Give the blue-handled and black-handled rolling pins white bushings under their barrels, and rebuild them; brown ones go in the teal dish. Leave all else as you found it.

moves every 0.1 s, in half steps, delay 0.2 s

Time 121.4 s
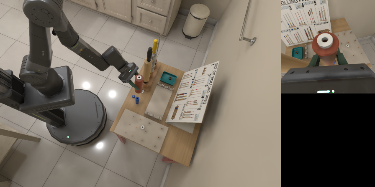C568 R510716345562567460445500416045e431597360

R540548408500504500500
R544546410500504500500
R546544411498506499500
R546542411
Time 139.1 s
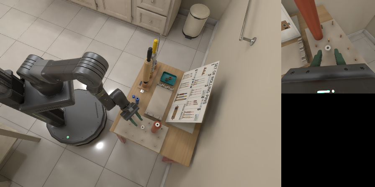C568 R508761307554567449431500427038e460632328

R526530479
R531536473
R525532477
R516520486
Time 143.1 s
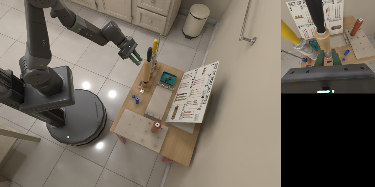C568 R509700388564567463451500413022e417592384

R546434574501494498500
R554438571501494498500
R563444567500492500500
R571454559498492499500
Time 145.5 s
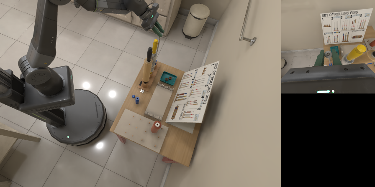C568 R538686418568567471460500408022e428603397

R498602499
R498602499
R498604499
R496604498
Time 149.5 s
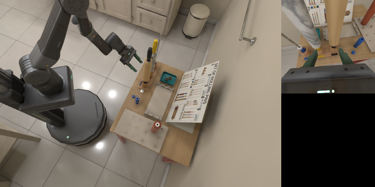C568 R504732388565567464452500412066e439608389

R496488385500508500500
R507488385500508500500
R518488386500508500500
R528490389500508500500
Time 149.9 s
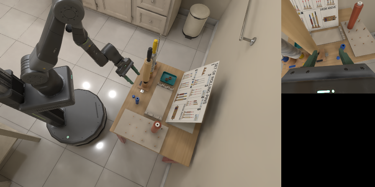C568 R502730364563567461447500415066e441604370

R535490392500506500500
R540490395500506500500
R545490395498506499500
R548490399498506499500
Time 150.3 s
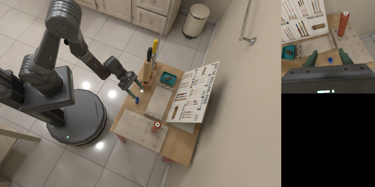C568 R508728340561567458443500418066e441604353

R549490399500504500500
R550490402500504500500
R548490408500504500500
R539490430
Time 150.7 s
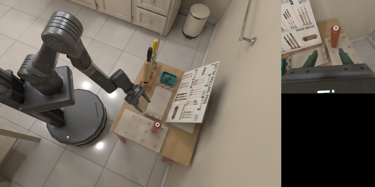C568 R519726317559567456440500420066e442607340

R526492452498502499500
R511496477
hold
hold
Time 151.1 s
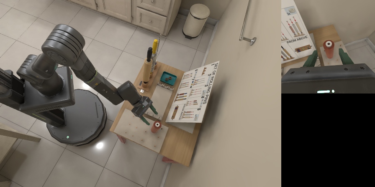C568 R527725303558567454438500421066e443609335

hold
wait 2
R497496505
hold
hold
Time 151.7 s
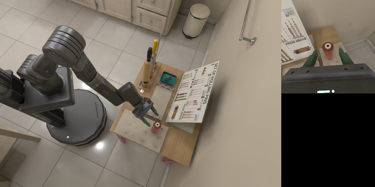C568 R527725303558567454438500421066e443609335

hold
R501516498
R504536495
R512568490
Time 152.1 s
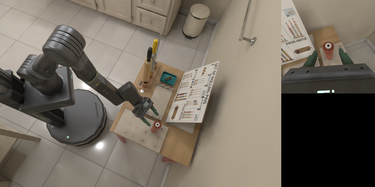C568 R527725303558567454438500421066e444610335

R519588485
R525594481
R527582477
R523556480501500498500
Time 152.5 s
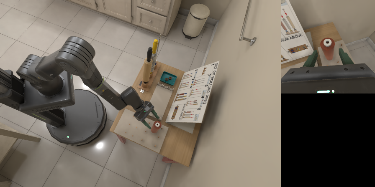C568 R530741300558567454438500422066e454624329

R519530485
R510510494
hold
hold
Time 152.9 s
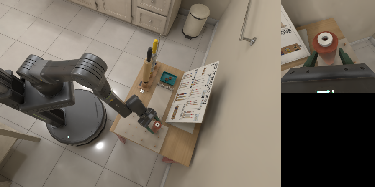C568 R535752296558567454438500422066e459632325

R497498501500500500460
R497498501500500500460
R499498502500500500460
R499496502500500500460
R497498501500500500490
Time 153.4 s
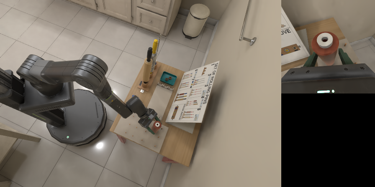C568 R535753296558567454438500422046e459632325

R497498501500500500490
R497498501500500500490
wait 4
R497482501
R497464501
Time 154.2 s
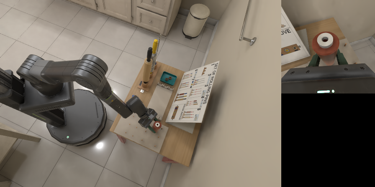C568 R535753296558567454438500422045e459632325

R497450505
R492446512
R477448533500498500500
R462448555500496500500
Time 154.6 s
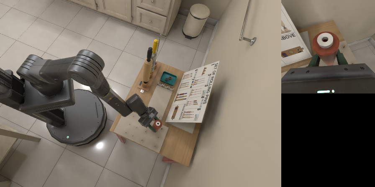C568 R535744297558567454438500422045e455625328

R454446571498496499500
R450444580498496499500
R448446584500496500500
R451444583500496500500
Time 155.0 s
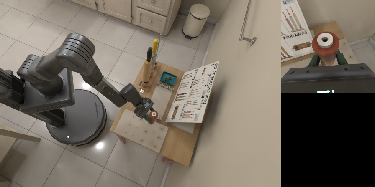C568 R526733312560567456441500420045e448613337

R452444584500496500500
R453444586500496500500
R455444587500496500500
R459444587500496500500
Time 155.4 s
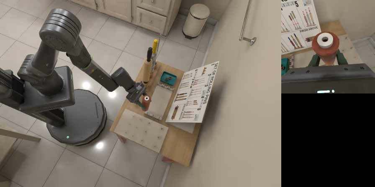C568 R516721330561567458443500418045e438602350

R461444588500496500500
R465442590500494500500
R469440590
R474440590500496500500
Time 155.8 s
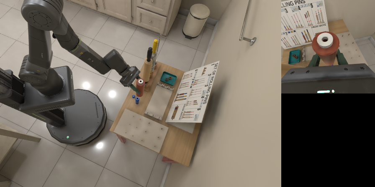C568 R508709349562567460446500416045e425593363

R480440590500494500500
R486438591501494498500
R493438590501494498500
R502436590500494500500
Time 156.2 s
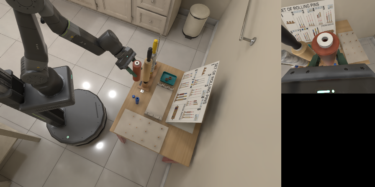C568 R504696369564567462449500414045e412587372

R512436588500496500500
R522436587500496500500
R533436583500494500500
R544436579500494500500
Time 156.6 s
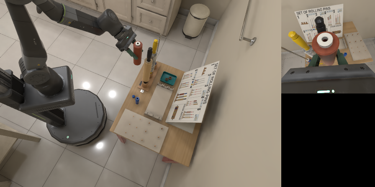C568 R507683388565567465453500412045e406586378

R552438575501494498500
R558438568501494498500
R564438560500494500500
R568436556500494500500
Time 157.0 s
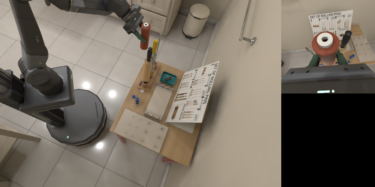C568 R518670404567567468456500410045e409589384

R572438549499496497500
R569442541499496497500
R551454527
R531468515501498498500
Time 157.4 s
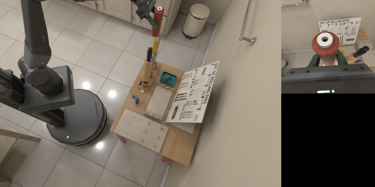C568 R534657416568567470460500408045e417594391

R513482504
hold
hold
hold
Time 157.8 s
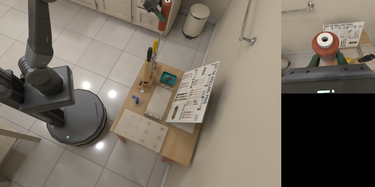C568 R539653418568567471461500408045e420596392

hold
hold
R498498495
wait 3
R498514499
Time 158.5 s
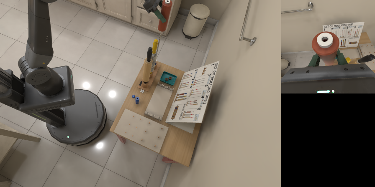C568 R539653417568567471461500408045e420596392

R496532498
R496544498
R496546498
R499544497
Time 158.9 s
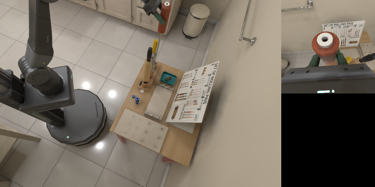C568 R538659417568567471460500408045e421597393

R499546497
R498566499
R498588499
R498606499
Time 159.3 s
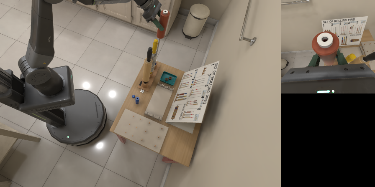C568 R539671417568567471460500408045e424599394

R496610498
R496604498
R497592496
R497574496
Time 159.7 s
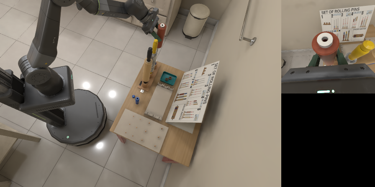C568 R539695417568567471460500408045e431606398

R498560499
R498570499
R498588499
R499590497
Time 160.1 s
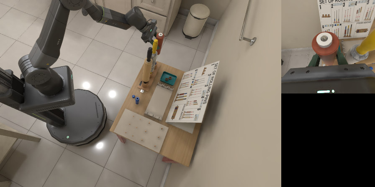C568 R539711417568567471460500408045e438613401

R496578498
R496552498
R498528499
R499510497
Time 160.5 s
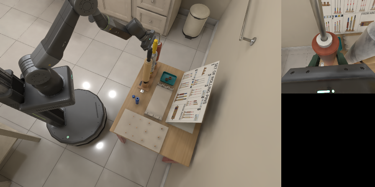C568 R538728417568567470460500408045e445622404

hold
hold
R498498499
R498498499500500500520
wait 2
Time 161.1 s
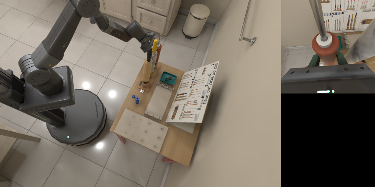C568 R539729417568567471460500408045e446623405

hold
R496496498
R487488503
R473476509
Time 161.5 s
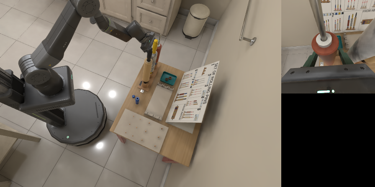C568 R538729417568567471460500408065e446622405

R454456517
R441442520500500500478
R442448514
R446468500
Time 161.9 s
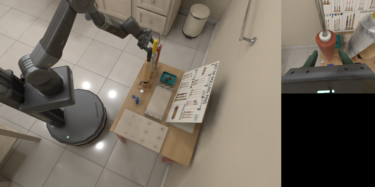C568 R530721421568567471461500408065e438615405

R442492474500502500500
R432508449500504500500
R431522428
R434530416500504500500
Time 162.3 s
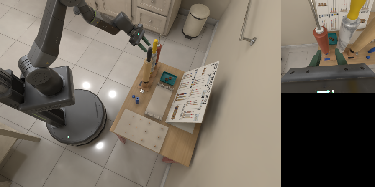C568 R517718417568567470459500409043e431608403

R442538409
R450542406502504501500
R463544404
R473544400499504502500
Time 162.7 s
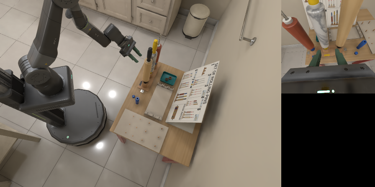C568 R504726398568567468457501410043e433605394

R481544397499504502500
R488544398500504500500
R493544396500504500500
R497544398
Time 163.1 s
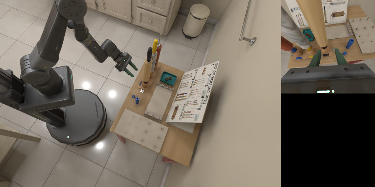C568 R500736377566567467455500411043e443609381

R493542401500502500500
R489538408500502500500
R490528430
R491518455
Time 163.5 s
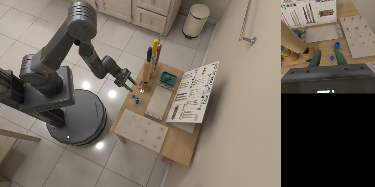C568 R498745355566567465453500412043e453616362

R494508479
hold
hold
hold
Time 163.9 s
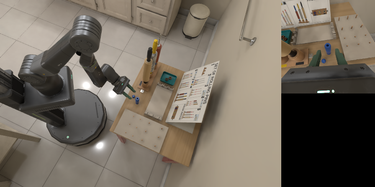C568 R497748349566567465453500412043e455618355

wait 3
R498498504
hold
hold
R498498499
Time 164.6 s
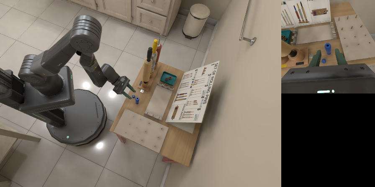C568 R497748350565567465453500412043e455618356

hold
R501502498
R504510495
R513526491
R524542487
